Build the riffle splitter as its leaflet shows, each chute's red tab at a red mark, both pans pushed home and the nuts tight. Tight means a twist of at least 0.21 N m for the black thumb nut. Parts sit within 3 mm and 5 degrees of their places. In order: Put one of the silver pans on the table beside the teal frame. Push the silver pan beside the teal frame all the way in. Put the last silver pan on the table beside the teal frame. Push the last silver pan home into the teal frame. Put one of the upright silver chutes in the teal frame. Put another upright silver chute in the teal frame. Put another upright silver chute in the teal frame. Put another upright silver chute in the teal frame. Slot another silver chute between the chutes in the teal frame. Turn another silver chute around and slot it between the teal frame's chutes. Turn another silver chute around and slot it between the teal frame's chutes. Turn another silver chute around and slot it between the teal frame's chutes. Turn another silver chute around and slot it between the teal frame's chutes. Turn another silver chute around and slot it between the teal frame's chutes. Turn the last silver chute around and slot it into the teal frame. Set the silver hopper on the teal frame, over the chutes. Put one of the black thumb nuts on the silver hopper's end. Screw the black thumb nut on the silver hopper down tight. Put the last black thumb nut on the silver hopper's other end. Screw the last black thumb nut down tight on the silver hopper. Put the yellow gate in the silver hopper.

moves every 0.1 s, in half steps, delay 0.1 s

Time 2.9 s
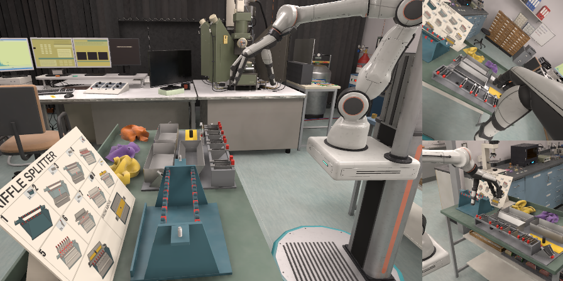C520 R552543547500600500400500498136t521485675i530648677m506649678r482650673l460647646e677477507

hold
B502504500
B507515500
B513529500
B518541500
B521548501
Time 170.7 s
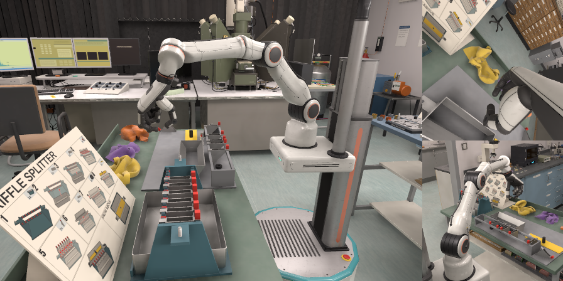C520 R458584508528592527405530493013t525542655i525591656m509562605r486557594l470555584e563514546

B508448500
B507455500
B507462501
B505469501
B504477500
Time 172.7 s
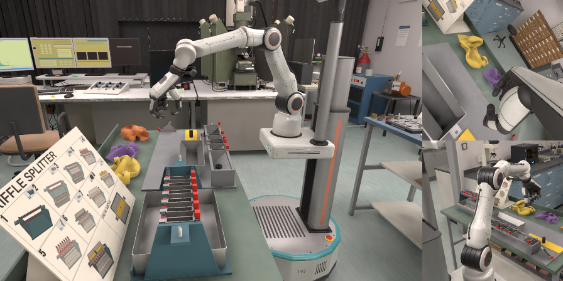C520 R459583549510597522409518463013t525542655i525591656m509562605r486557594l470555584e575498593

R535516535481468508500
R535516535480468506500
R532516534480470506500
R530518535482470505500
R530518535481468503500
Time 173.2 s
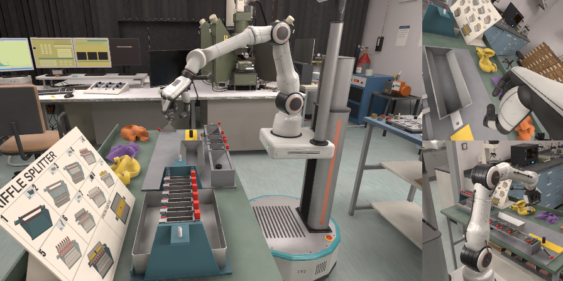C520 R467589556498600507424503435013t525542655i525591656m509562605r486557594l470555584e587493603

R530520535479468501500
R528520536480468499500
R528518536480468499500
R528520536479466497500
R529520534481466496500
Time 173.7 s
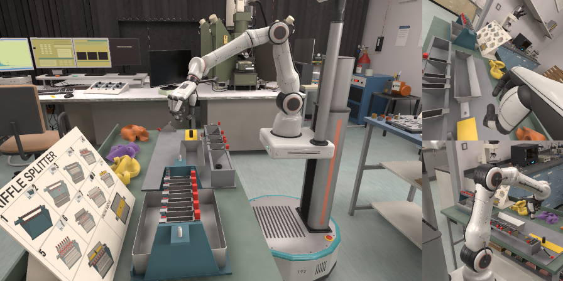C520 R475594565495599488447488416013t525542655i525591656m509562605r486557594l470555584e586493608

R527520535480466494500
R529520534480468491500
R527522535480468491500
R526522533482466490500
R526522533483464489500
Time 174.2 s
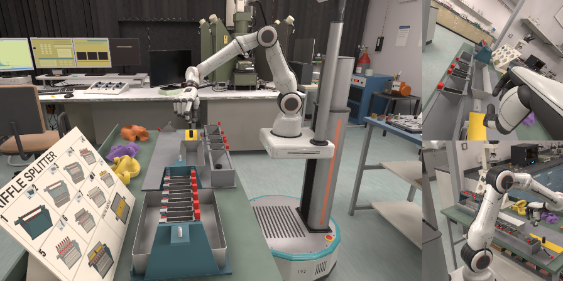C520 R483599572504595470474472407013t525542655i525591656m509562605r486557594l470555584e574497613

R525522531482466488500
R526522533484466486500
R523522528486468485500
R520522523489470486500
R515524516491478489500
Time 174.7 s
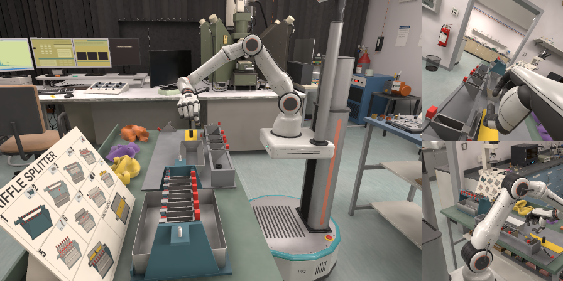C520 R491604580523589460500459409013t525542655i525591656m509562605r486557594l470555584e558508619

R511524510496490493500
R505518504500496496500
R503506501
hold
hold
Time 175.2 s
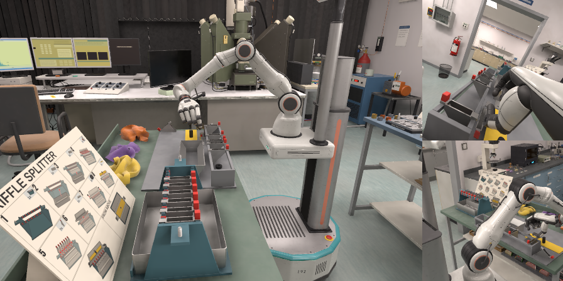C520 R493609583531586459507455411013t525542655i525591656m509562605r486557594l470555584e551514621

hold
hold
hold
R502500499
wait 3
R505510497
R509522492
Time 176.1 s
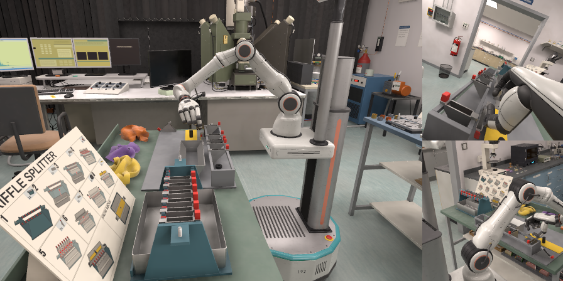C520 R493609582531586460507455411013t525542655i525591656m509562605r486557594l470555584e551514621

R511526488502500499500
R510522489
R507514493
hold
Rt499499501
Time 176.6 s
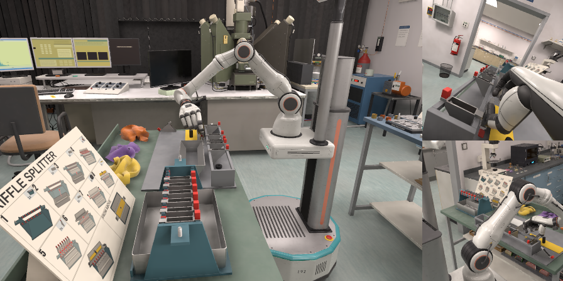C520 R495615580532586460507456410011t525544654i525591656m509562605r486557594l470555584e550515620

Rt499501501i500497500
Rt499503501i500495500
Rt499503501
Rt500503500i501495500
Ri500499500
Rt500503500
Rt500503500i500500499
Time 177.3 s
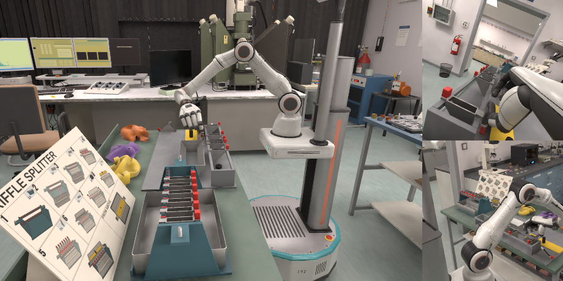C520 R495615580532586460507456410005t525548654i525587657m509562605r486557594l470555584e550515620

Rt500503500
Rt500503500
hold
Rt499503501
hold
hold
Rt500503500i500499500
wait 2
Rt499502500
Rt499502500
hold
Rt500502500
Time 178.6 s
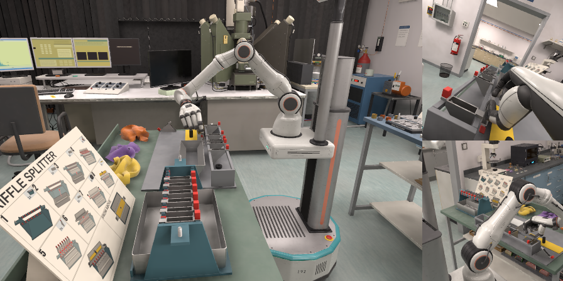C520 R495615580532586460507456410000t525555654i525588657m509562606r486557594l470555584e550514620

Rt500502500
Rt500502500
hold
Rt499502500
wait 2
Rt500499499i501496498m500500499
Rt500502498i501493497m500500496r500501497l500501497
Rt501506497i502490496m500499495r500500496l501501496
Rm500500495r500500496
Rm500500495r500500496l501501496
Ri501492496m500500496r500500496
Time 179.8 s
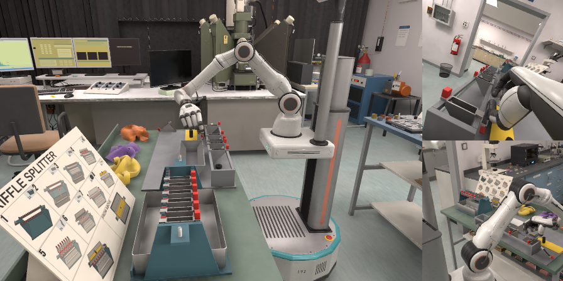C520 R495615580532586460507456410000t525556654i526586657m509562600r486557590l470556581e550514620

Rm500500496r500501496l501501497
Rm500500496r500501496l500501497
Rm500500496r500501496l500501497
R501496502m500500496r500501496l500501497
R501482502
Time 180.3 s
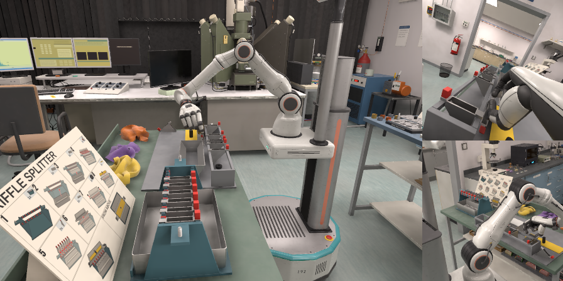C520 R495615580532586460507456410000t525556654i525586656m509562593r486558583l470558575e550514620

R503462501t500505497i501493497m500501497r499502498l500501498
R502436499t500503498i500497499m500502498r499502498
R502424499i500500501
R505432497504508500500m500501500
R510452493507516500500t501505497i500498500r500501500
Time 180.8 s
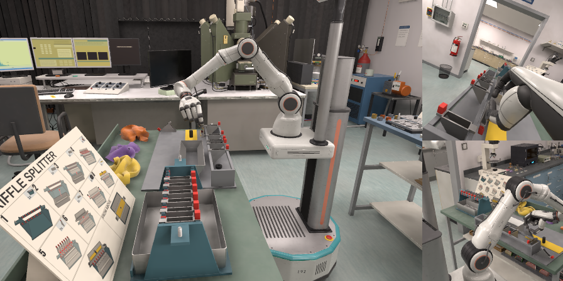C520 R495603580531586460507456410000t524555654i525585656m509564589r486560580l469559572e555510619

R512470492509524499500t501506497i500496499
R509484496513530499500i501495498
R509488496516534499500t501508496
R508488495516534499500t501509495i501495497
R508490495515534497500i501495498
